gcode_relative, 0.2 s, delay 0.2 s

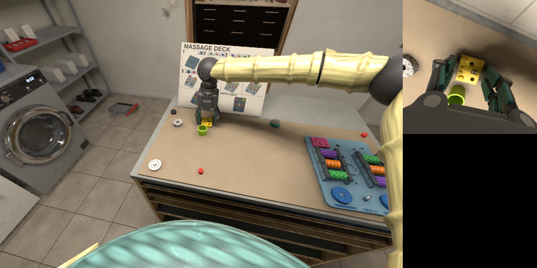R 672 196 34, 0 1 -100, 20 -98 -1, 65. Camera 126 27 540, 65 23 -73, 34 -94 0

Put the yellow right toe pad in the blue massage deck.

G4 P0
